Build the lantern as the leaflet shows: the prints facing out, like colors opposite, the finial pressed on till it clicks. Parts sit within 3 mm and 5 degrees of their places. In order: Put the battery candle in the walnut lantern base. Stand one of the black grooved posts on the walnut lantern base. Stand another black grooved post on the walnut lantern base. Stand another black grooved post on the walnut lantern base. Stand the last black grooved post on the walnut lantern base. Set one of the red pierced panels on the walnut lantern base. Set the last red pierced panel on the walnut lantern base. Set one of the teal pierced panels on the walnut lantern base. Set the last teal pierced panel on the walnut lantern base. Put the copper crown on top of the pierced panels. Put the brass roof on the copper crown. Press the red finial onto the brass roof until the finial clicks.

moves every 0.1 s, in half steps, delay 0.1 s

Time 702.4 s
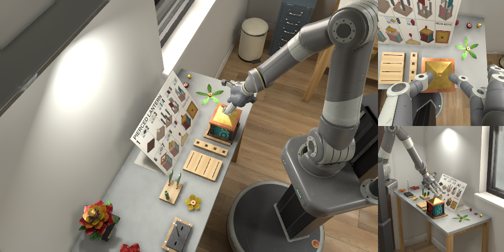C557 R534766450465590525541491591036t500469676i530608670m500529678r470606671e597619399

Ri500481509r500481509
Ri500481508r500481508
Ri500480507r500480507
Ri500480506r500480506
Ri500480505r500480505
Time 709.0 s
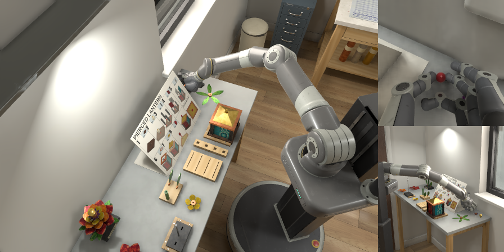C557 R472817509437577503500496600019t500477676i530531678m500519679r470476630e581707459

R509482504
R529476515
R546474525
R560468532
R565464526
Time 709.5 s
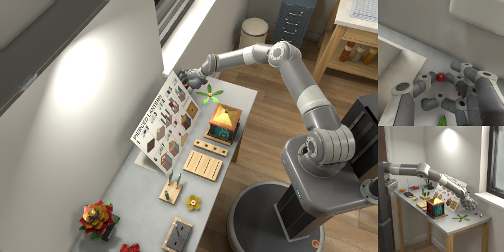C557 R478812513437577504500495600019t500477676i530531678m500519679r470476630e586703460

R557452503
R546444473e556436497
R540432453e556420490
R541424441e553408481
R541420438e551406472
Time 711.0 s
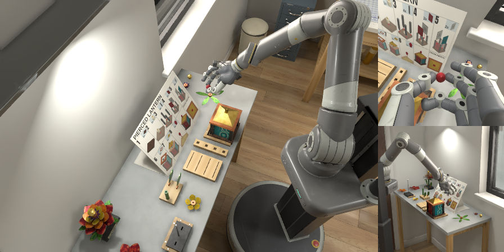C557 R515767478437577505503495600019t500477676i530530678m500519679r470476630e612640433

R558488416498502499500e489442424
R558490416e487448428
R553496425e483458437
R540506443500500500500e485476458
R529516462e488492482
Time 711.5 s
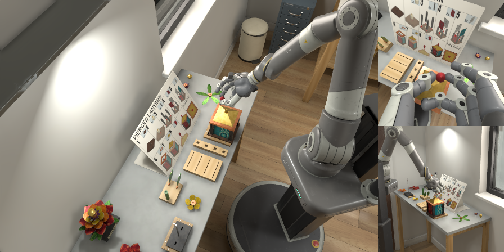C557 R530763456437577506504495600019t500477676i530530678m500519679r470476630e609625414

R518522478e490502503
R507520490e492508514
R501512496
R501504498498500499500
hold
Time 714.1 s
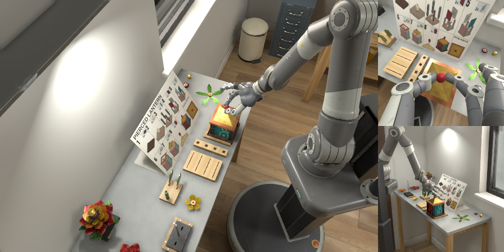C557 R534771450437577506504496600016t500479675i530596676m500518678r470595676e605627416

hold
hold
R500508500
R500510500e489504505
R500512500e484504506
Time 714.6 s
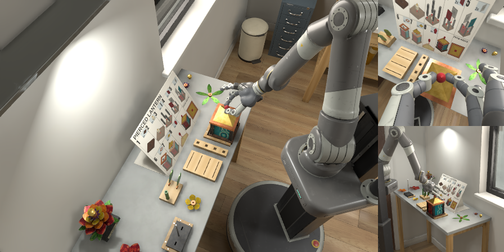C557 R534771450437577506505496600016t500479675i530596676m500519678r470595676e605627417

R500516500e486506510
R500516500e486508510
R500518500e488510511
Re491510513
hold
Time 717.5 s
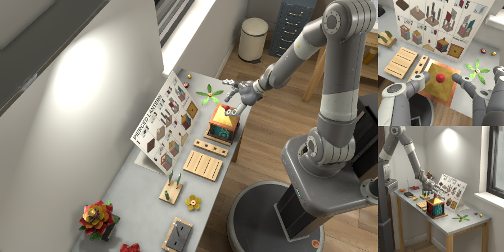C557 R534767450437578506505496600058t500459676i530620660m500540678r470622659e599625412

R498428499i500503498m500503500r500501499
R498432499
R500450500
R499470502
R499486502
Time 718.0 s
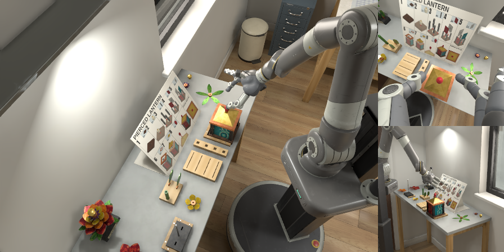C557 R535751450437578506505496600069t500452676i530625657m500545678r470624657e600617394

hold
hold
hold
hold
hold
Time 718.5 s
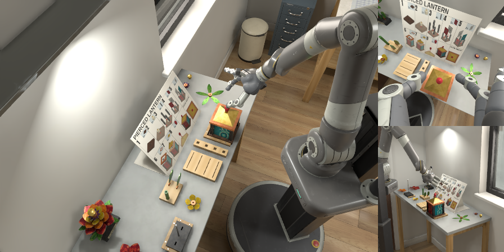C557 R534750450437578506504496600070t500452676i530625657m500545678r470624657e601617392

hold
hold
hold
hold
hold
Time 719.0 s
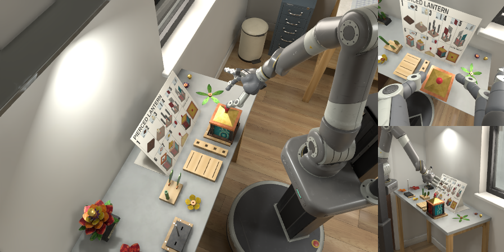C557 R534750450437578506504496600070t500452676i530625657m500545678r470624657e601617392

done
